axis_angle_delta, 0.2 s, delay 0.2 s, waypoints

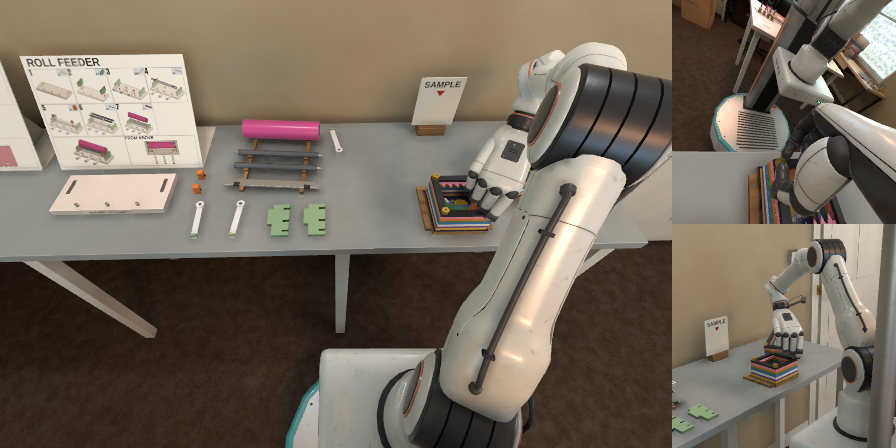R 493 -215 862, 0 -2 -100, -86 51 -1, 0, tips 25 51 154, 26 82 156, 9 64 91, -14 61 81, -31 59 74. Base. Head 0 54. Camera 14 155 1473, 58 0 -81, 0 -100 0

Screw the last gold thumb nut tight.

position: 0.0 0.0 -0.2; rotation: 0.08 -0.03 -1.00 13.2; gripper: 0.4; thumb: 0.0 -0.3 0.0; index: 0.0 0.3 0.0; middle: 0.0 -0.1 0.1; ring: 0.0 0.0 0.1; little: 0.1 0.0 0.1
base: 0.0 0.0 0.0
